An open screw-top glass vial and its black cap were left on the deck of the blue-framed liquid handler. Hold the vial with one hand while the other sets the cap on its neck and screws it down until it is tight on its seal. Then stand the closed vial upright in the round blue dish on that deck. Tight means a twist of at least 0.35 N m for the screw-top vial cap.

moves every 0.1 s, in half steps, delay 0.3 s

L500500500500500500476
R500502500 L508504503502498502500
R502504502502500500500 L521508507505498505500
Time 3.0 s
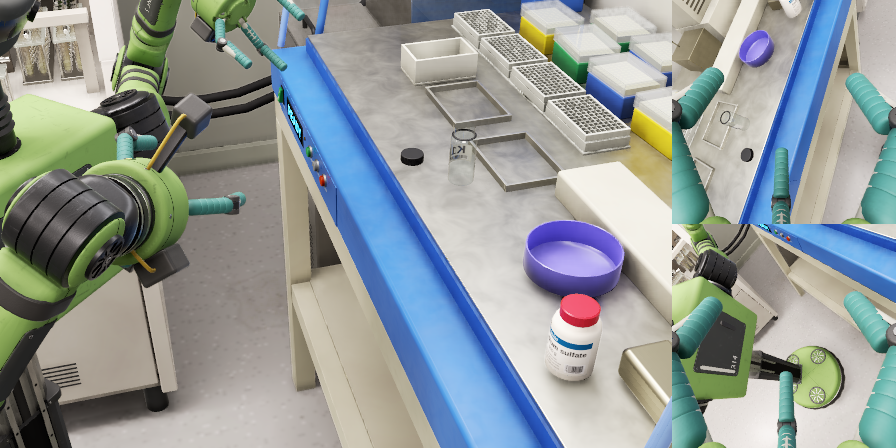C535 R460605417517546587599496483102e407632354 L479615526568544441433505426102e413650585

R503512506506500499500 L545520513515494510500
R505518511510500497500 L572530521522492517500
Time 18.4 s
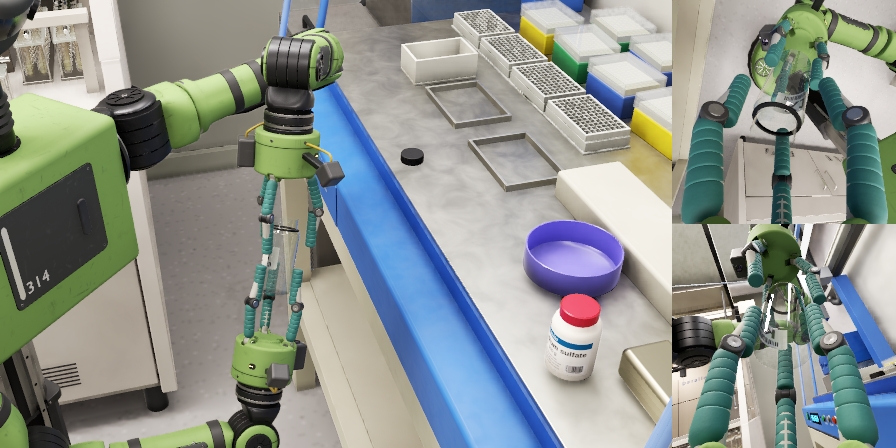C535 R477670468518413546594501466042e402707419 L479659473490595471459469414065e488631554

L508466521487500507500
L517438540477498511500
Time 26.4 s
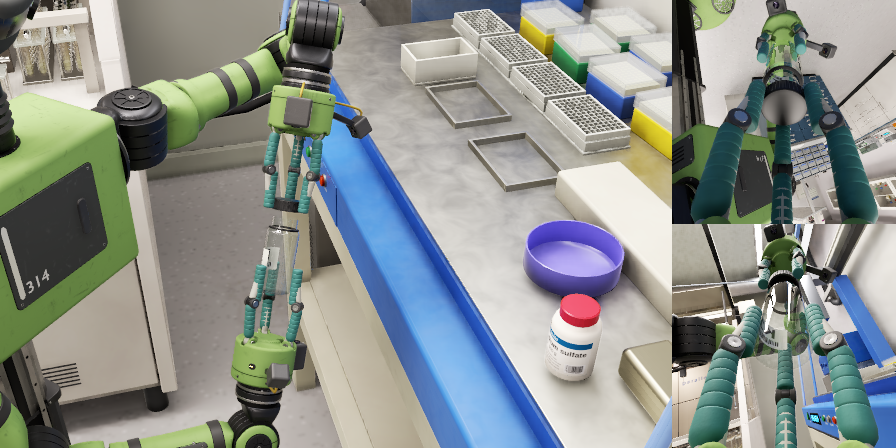C535 R477670468518413546594501466042e402707419 L482648479482587453583488446038e480636564

L498510496494526485500
L498510496492536479500
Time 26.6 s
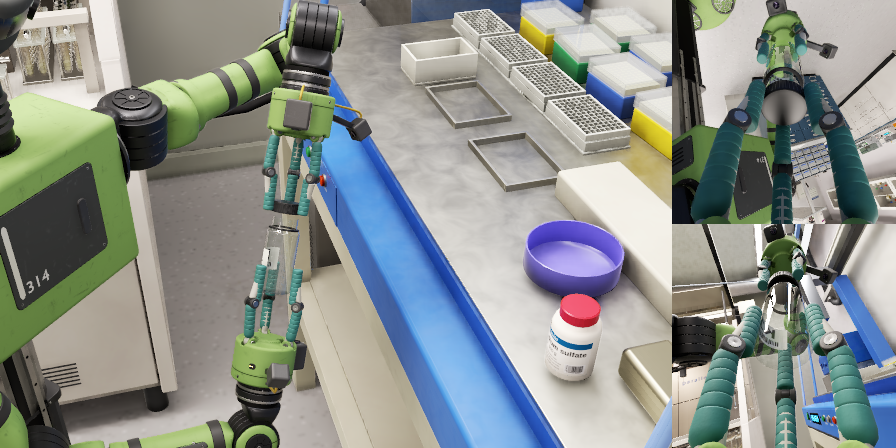C535 R477670468518413546594501466042e402707419 L482649479482587453583488446038e480636565

L498508496492540479500
L499508494494534481500
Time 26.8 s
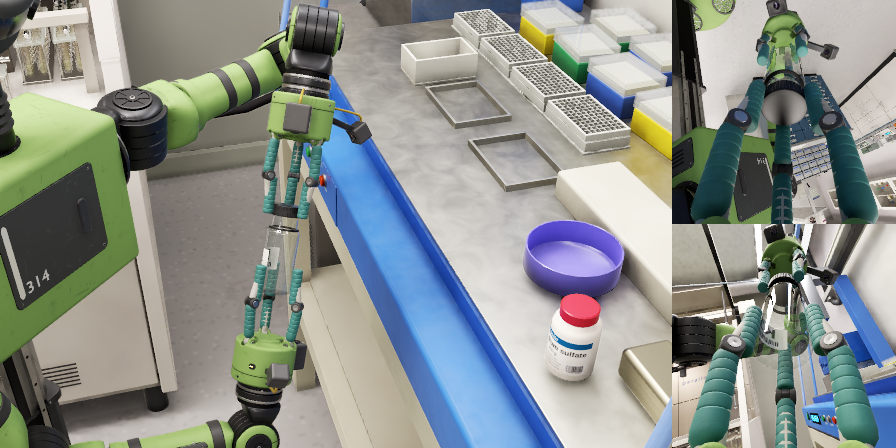C535 R477670468518413546594501466042e402707419 L481650479482587453581486443038e480636565

L497510494495524487500
L498508496497514492500
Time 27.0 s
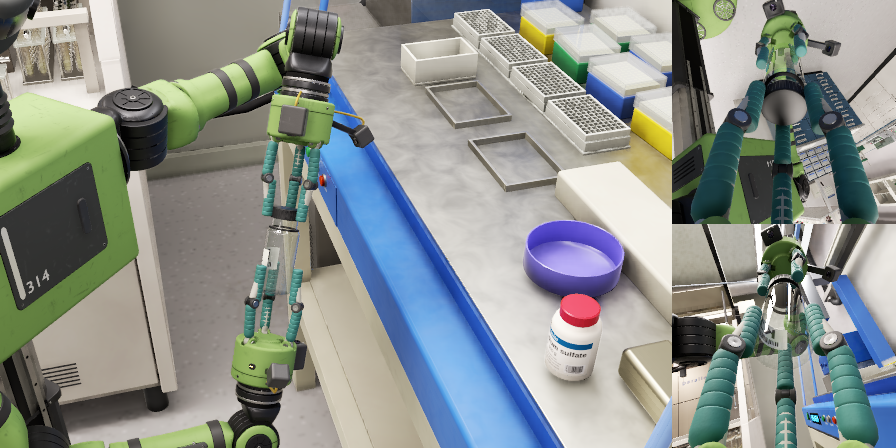C535 R477670468518413546594501466042e402707419 L481651478482587453574480435038e480636565

hold
R500498502498500502500
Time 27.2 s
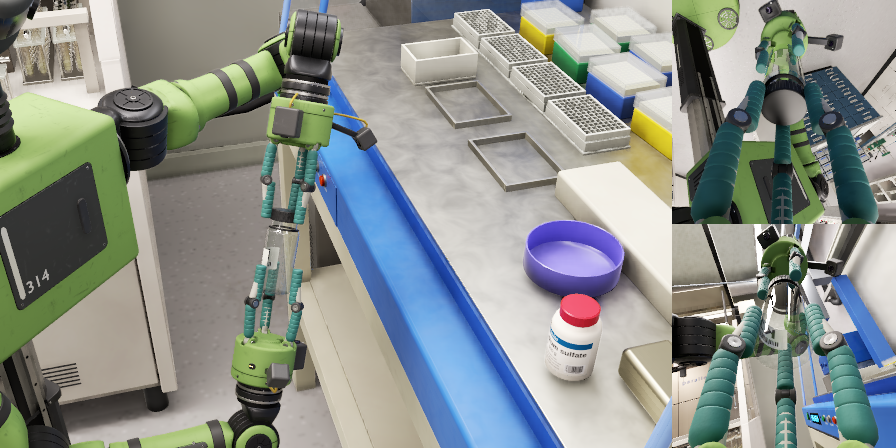C535 R477670468518413546594501466042e402707419 L481652478482587453566475429038e480637564

hold
hold
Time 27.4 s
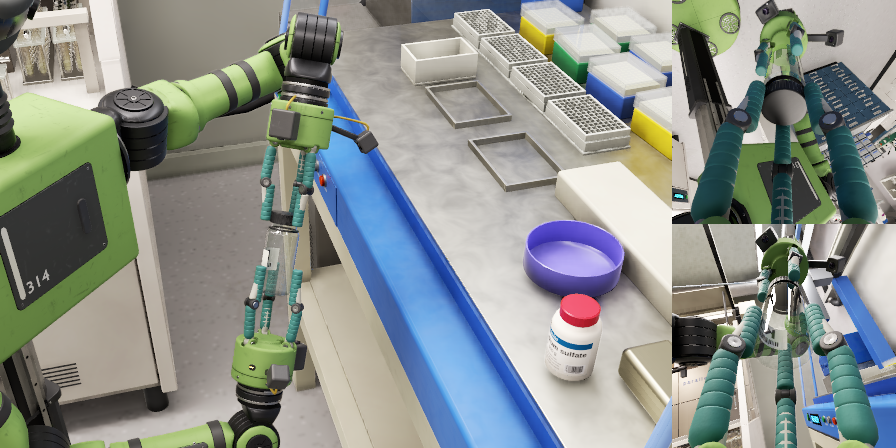C535 R477670468517413546594501466042e402707419 L481652478482586453562473427038e480637565

hold
L500502500499514492500
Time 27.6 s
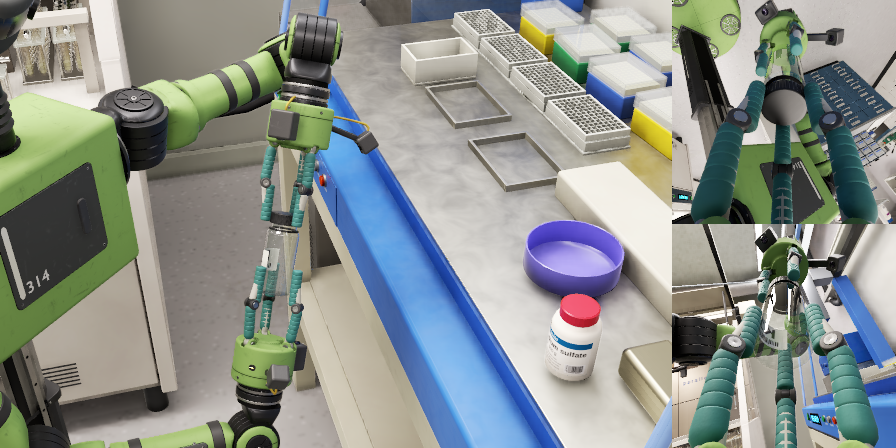C535 R477670468518413546594501466042e402707419 L481652478482586453562473426038e480637565

L500502500494530483500
L498502500490558469500
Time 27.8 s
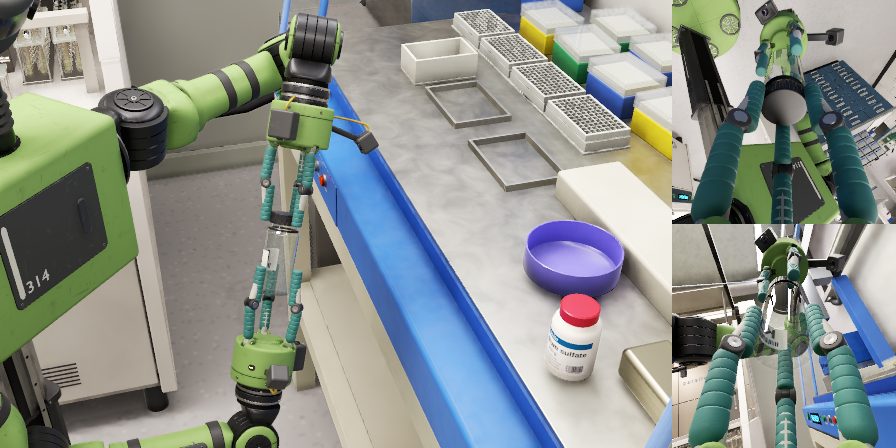C535 R477670468518413546594501466042e402707419 L481652478482586453562473426038e480637565

L498502498485580456500
L498502498480600445500
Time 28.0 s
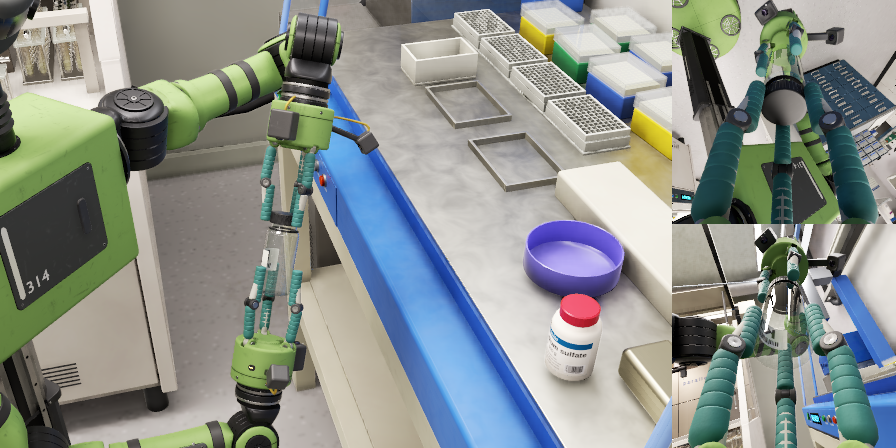C535 R477670468518413546594501466042e402707419 L481652478482586453556470423038e480637565

L500502498477610439500
L500502500475616435500
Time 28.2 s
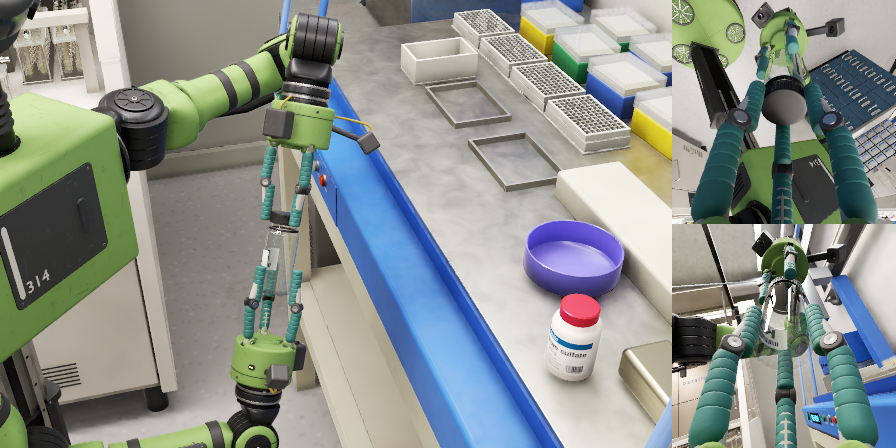C535 R477670468518413546594501466042e402707419 L481652478482586453536461415038e480637564

L500502500475620435500
L500502500476620433500
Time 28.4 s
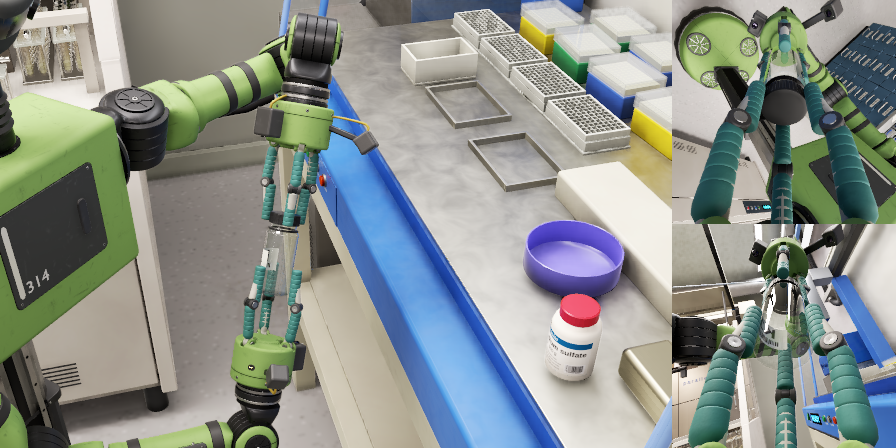C535 R477670468518413546594501466042e402707419 L481652477482586453502453412038e481638564

L500502498475620435500
L500502498475620435500e504504498
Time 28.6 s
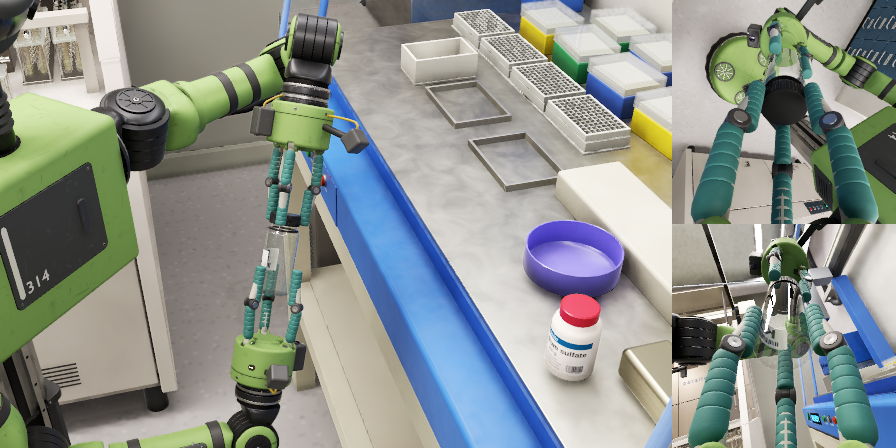C535 R477670468518413546594501466042e402707419 L481652478482586453465450421038e481638564

L500502498475620435500
L498502500476620433500
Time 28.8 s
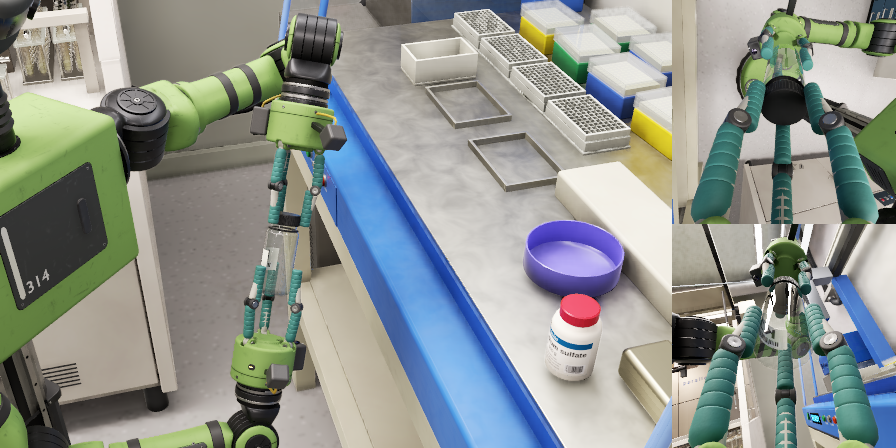C535 R477670468518413546594501466042e402707419 L481652478482586453432454443038e481639564

L498502500476620433500
L498502500476620433500
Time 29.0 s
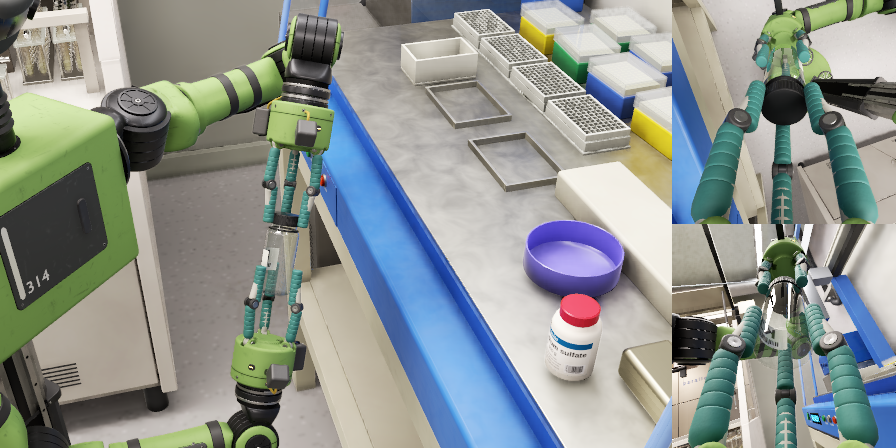C535 R477670468518413546594501466042e402707419 L481652477482586453410466473038e481639563

L500502500475620435500
L500502498475620435500
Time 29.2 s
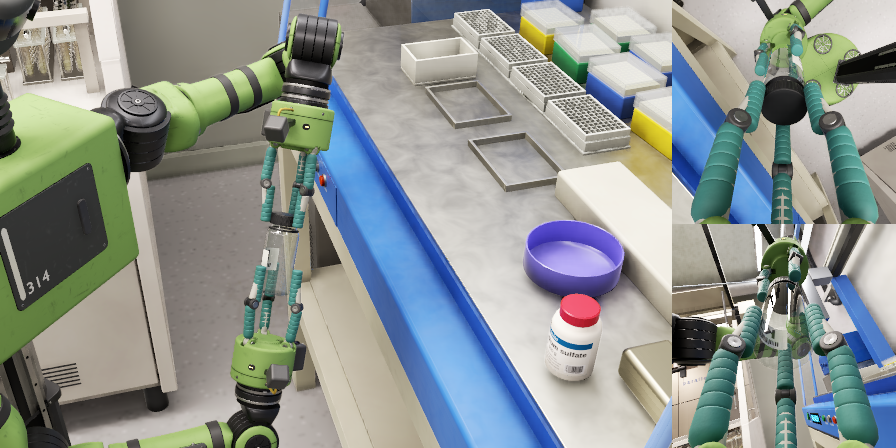C535 R477670468518413546594501466042e402707418 L481652477482586453402484508038e481640563

L500502498475620435500
L500502498476620433500
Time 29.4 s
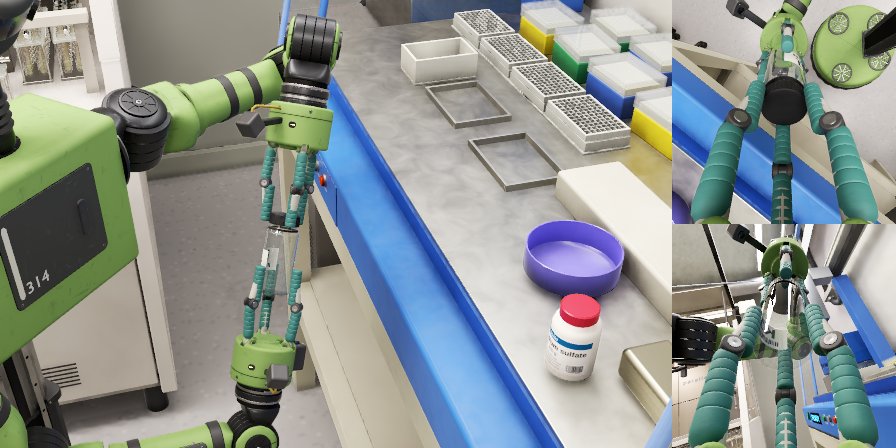C535 R477670468518413546594501467042e402707419 L481652477482586453409504541038e482641563

L500502500476620433500
L500502500476620433500e507514489
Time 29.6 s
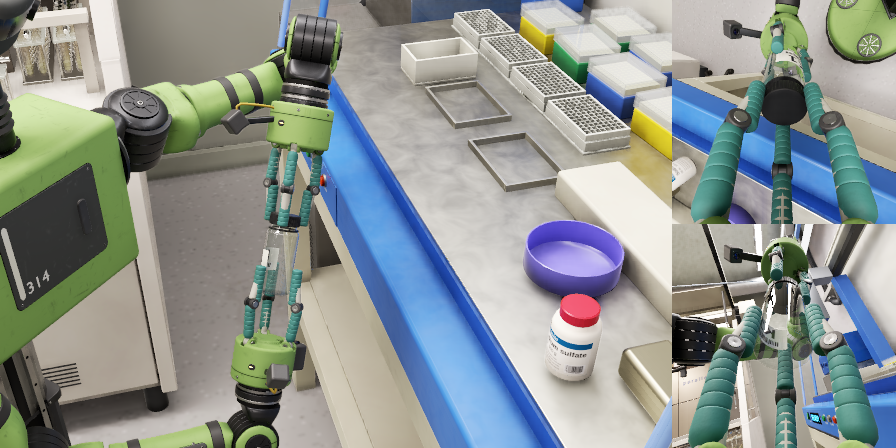C535 R477670468518413546594501466042e402707419 L481652477482586453430522568038e483642562

L500502500475620435500
L500502500475620435500
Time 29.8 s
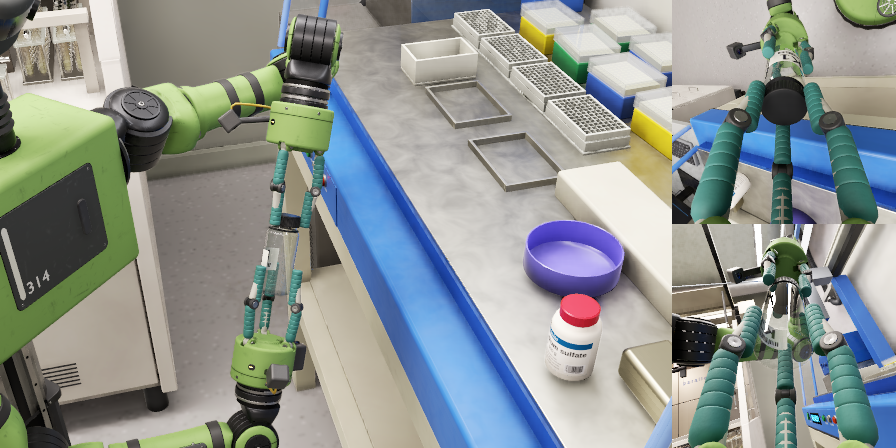C535 R477670468518413546594501466042e402707419 L481652477482586453463538584038e483643561

L500502500477618435500
L498502498479606441500
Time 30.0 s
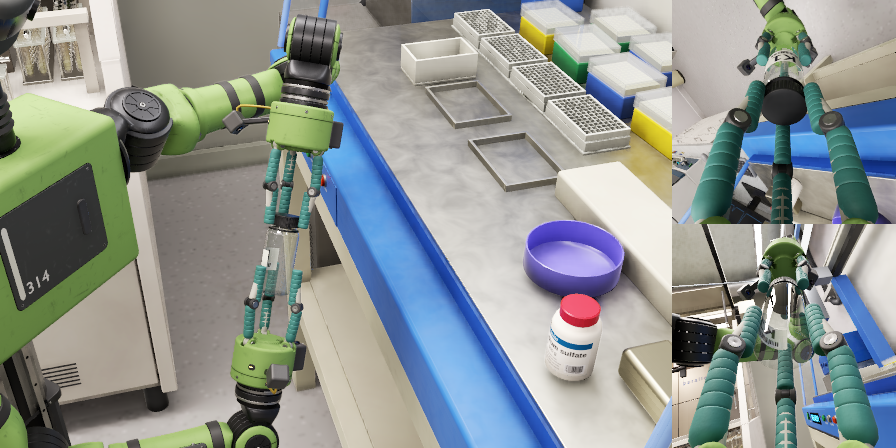C535 R477670468518413546594501466042e402707419 L481653477482586453501548588038e484645560

L498502498482590450500
L500502500486568462500
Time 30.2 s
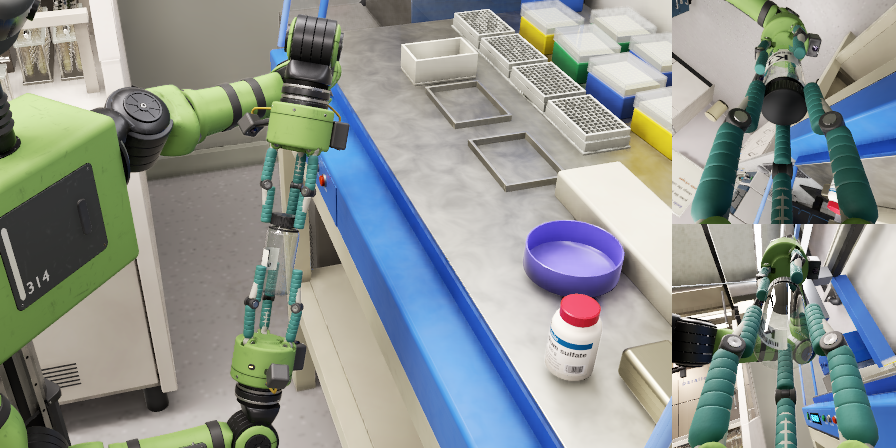C535 R477670468518413546594502466042e402707419 L481653477482586453538551577038e485647559

L500502500491550473500e505508493
L500502500496530483500
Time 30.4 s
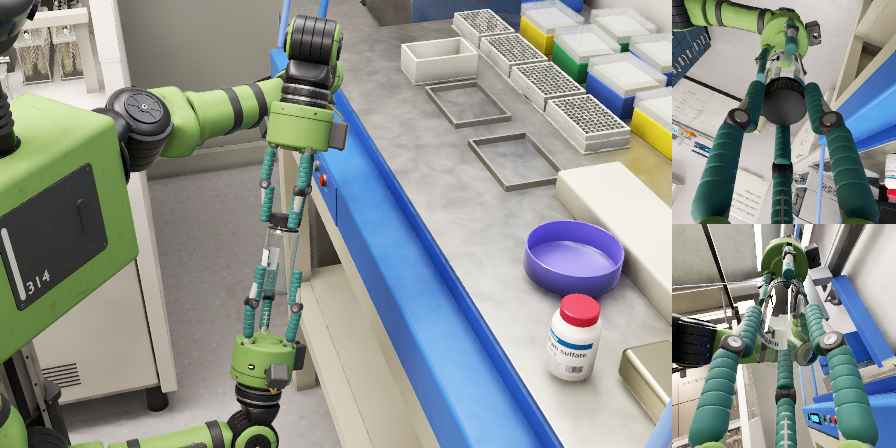C535 R477670468518413546594501466042e402707419 L481653477482586453565546560038e486649557

R500498502
hold
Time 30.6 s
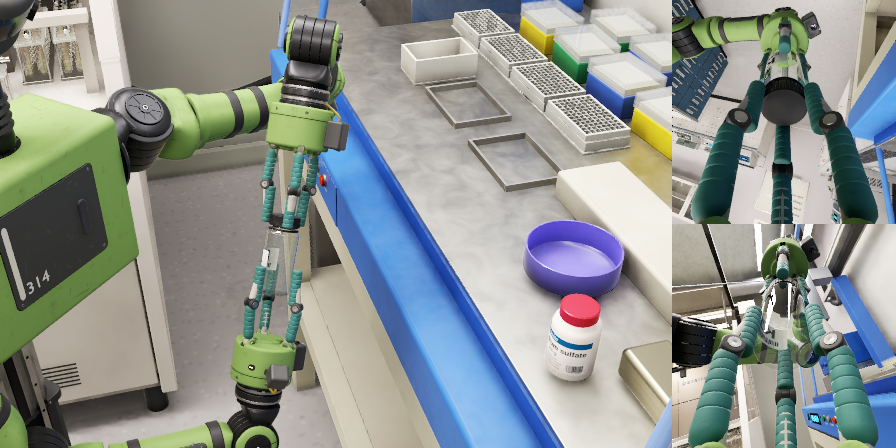C535 R477670468518413547593500464042e402707419 L481653477482586453576543548038e486650556

hold
hold
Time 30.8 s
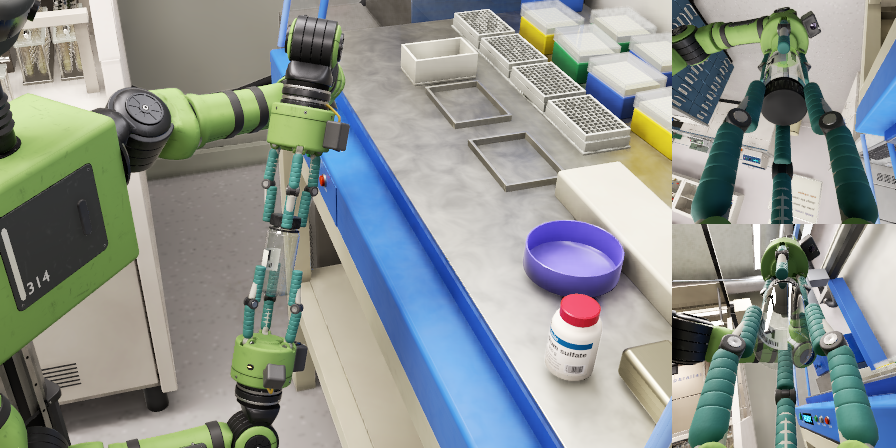C535 R477670468518413546592499462042e402707419 L481653477482586453579541545038e486649556

R500498500502496502534
hold
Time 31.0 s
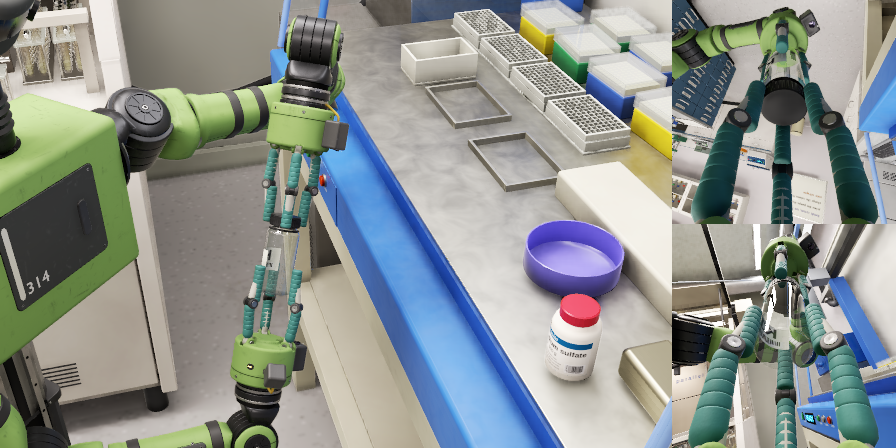C535 R477670468518413547593500464042e402707419 L481653477482587453581540543038e486650556

hold
L500498500
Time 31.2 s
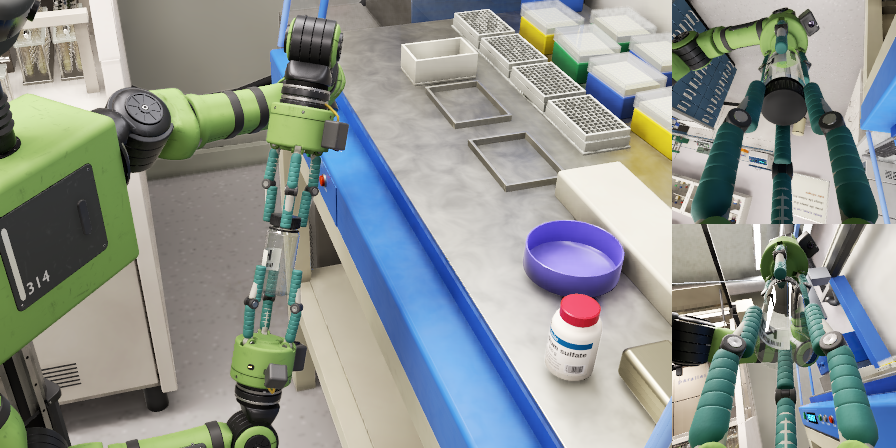C535 R477670468518413547594501465048e402707419 L481653477482587454582539542038e486650556

L500496500
R498508496 L503484506
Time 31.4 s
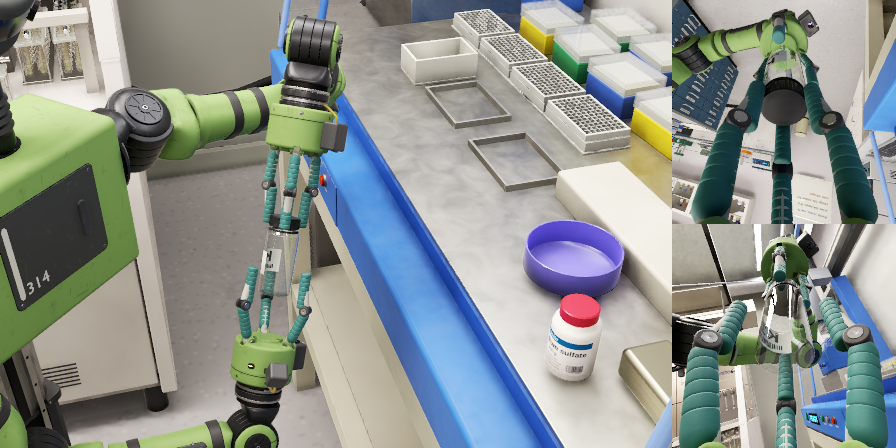C535 R477670468518413546594501466076e402707419 L481653477482587454583539541038e486650556

R497518490 L509472513498498500500
R494534481 L526460521500490500500
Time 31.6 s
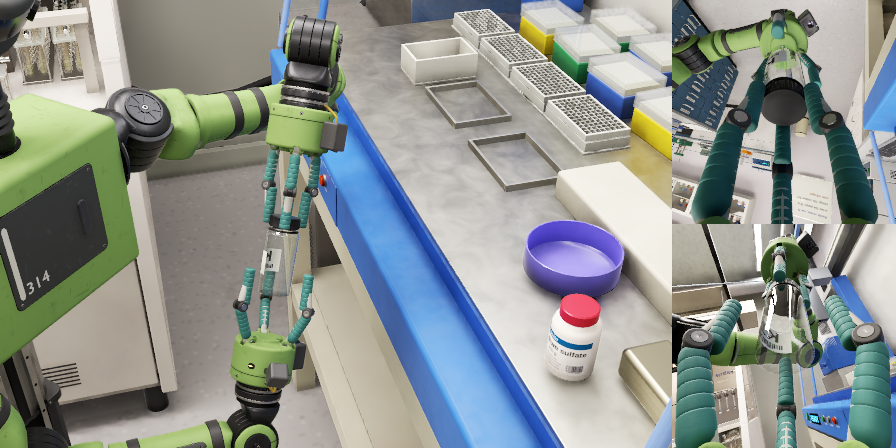C535 R477670468518413546594501466076e402707419 L481653477482587454583539541038e486650556

R491546475 L546458523502482498500e497466512
R491546477 L568468518506470499500e499466508
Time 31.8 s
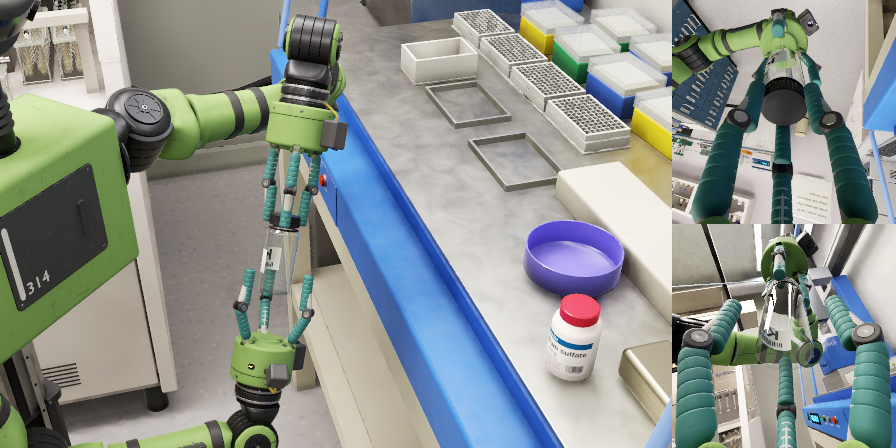C535 R477671467518413546594501466076e402707418 L481651478482587454582539541038e487649556

R492536481 L583480512506462499500e497466510
R495520489 L592492507506456499500e500474504
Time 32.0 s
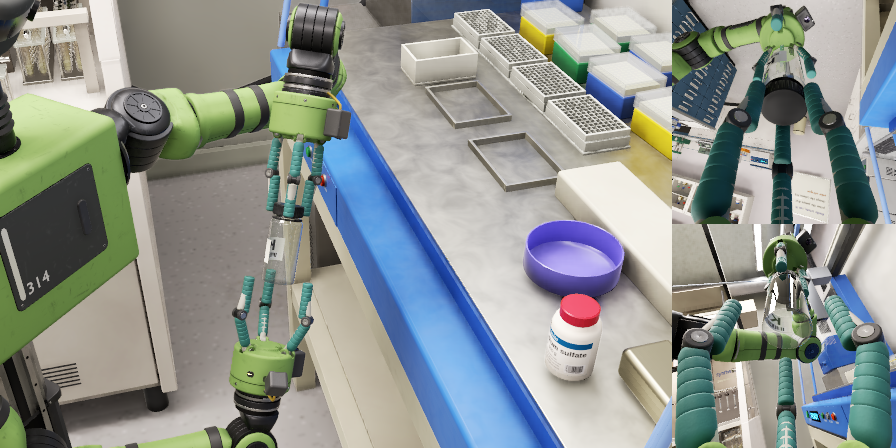C535 R476674466518413546594502466076e401707418 L484648480484587453581539544038e487647556

R499508494 L594496507506454499500e505478495
R500502498 L596496507508452499500e507478495
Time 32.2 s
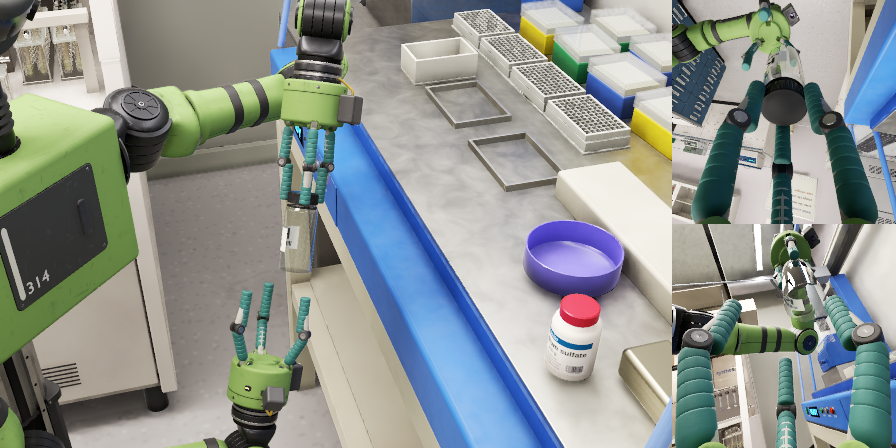C535 R476678464518413546594502466076e401707417 L491645481489588454576538553038e487644557

L594496507508452497500
L594496505508452497500
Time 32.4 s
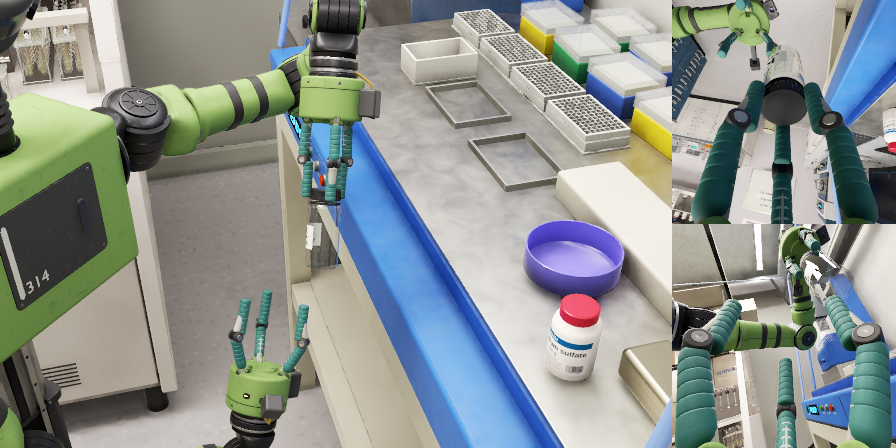C535 R475679463518413546594502466076e401707417 L498645482495589454569536563038e487642557

L594496505506454497500e514482482
L594496507508454497500e517482478
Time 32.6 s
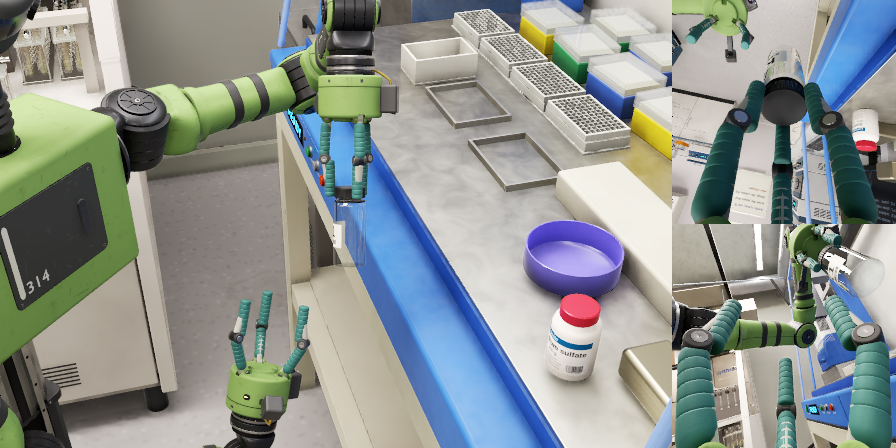C535 R475679463518413546594502466076e401707417 L506645482501590456559535573038e487640556

Re502498500 L596496507508454497500e515476478
L594496507508454497500e515476472
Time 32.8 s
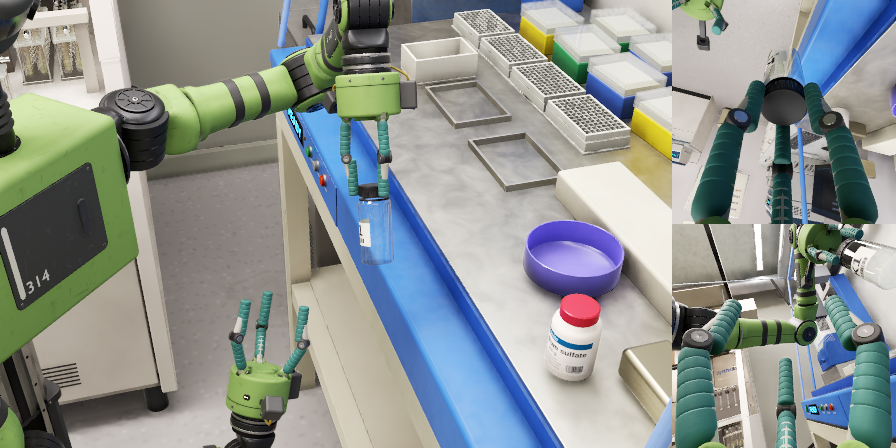C535 R475679463518413546594502466076e401707417 L514645483507591459549533581038e489640554

L594496507506454497500e518480470
L594496507506454497500e516474470
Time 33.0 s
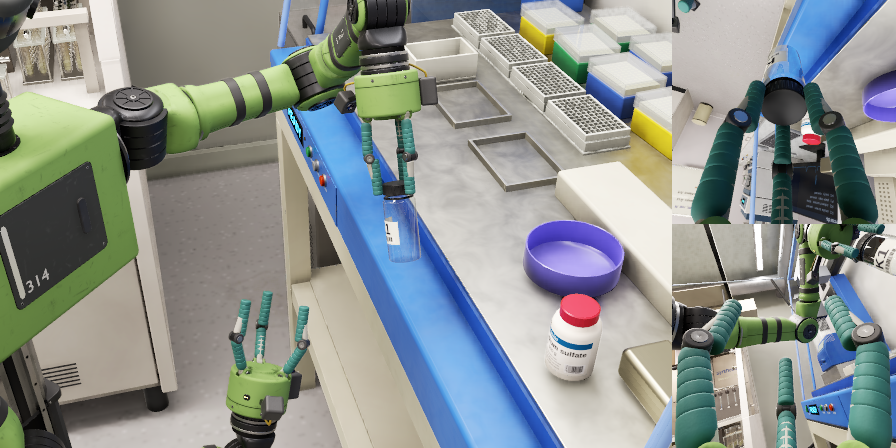C535 R475679463518413546594501466076e401707417 L522644484513592462539530587038e490638552

L594496507506454497500e518474464
L594496507508452497500
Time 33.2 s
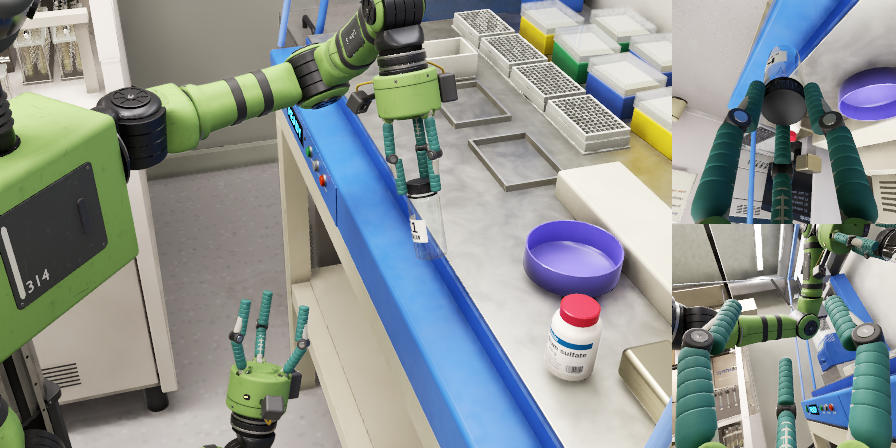C535 R475679463518413546594501466076e401707417 L530644484518593467527528592038e492636549

L594494507508452497500
L592496507508454497500
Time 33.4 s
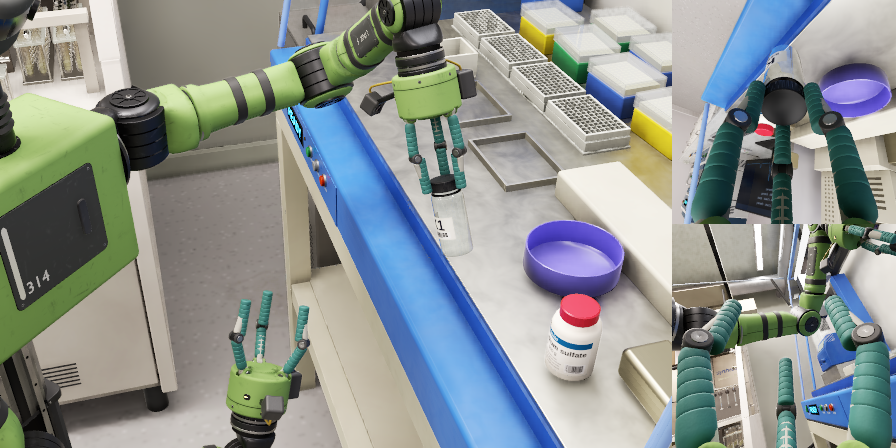C535 R475679463518413546594502466076e401707417 L537644485522593471515526595038e493634547

L592494505508454497500
L590496505506454497500
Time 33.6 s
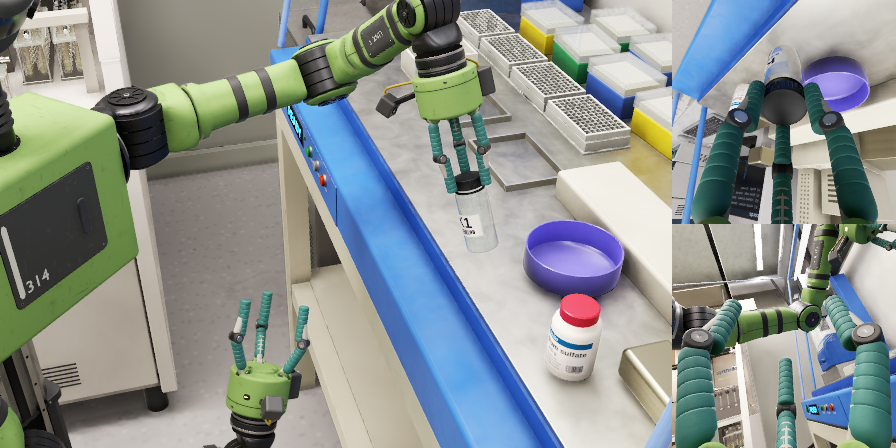C535 R475679463518413546594502466076e401707417 L545643486526594477501524597038e495632543

L586496506506456497500
L570496504506466497500
